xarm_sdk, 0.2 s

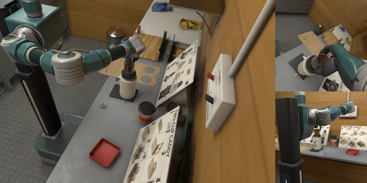R 485 77 229, -1 0 -100, -32 95 0, 50, tips 16 14 124, 24 79 126, 6 80 125, -10 40 63, -21 39 57. Base. Camera 690 -745 912, -12 68 -72, 96 25 8
arm.set_servo_cartesian([485.3, 76.6, 229.3, -180.0, -0.6, -161.5])
arm.set_gripper_position(444)
arm.move_thumb(15.9, 14.3, 124.2)
arm.move_index(24.0, 78.8, 125.6)
arm.move_middle(5.8, 80.0, 125.4)
arm.move_ring(-9.6, 40.4, 62.6)
arm.move_little(-20.7, 39.0, 56.7)
base.move(0.0, 0.0, 0.0)

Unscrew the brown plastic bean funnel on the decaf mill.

arm.set_servo_cartesian([486.1, 77.6, 228.9, -180.1, -0.6, -137.0])
arm.set_gripper_position(308)
arm.move_thumb(16.6, 43.9, 117.3)
arm.move_index(22.7, 61.9, 122.6)
arm.move_middle(5.8, 62.9, 120.7)
arm.move_ring(-9.7, 40.5, 60.3)
arm.move_little(-19.9, 38.9, 54.4)
base.move(-0.1, 0.0, 0.0)
